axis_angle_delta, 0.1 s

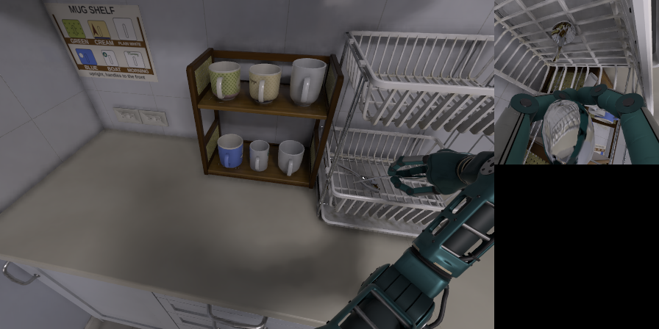R 517 -393 173, 62 34 -71, -44 90 4, 1, tips 0 -6 151, 8 5 151, -9 5 151. Base. Head -1 41. Camera 114 -2 573, 75 -2 -66, -2 -100 0

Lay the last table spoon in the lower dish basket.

position: 4.9 -3.7 -2.8; rotation: 0.35 0.09 -0.93 7.2; gripper: 0.0; thumb: 0.1 0.5 -0.3; index: -1.2 -0.8 -0.8; middle: 1.2 -0.5 -0.6
base: 0.0 0.0 0.0
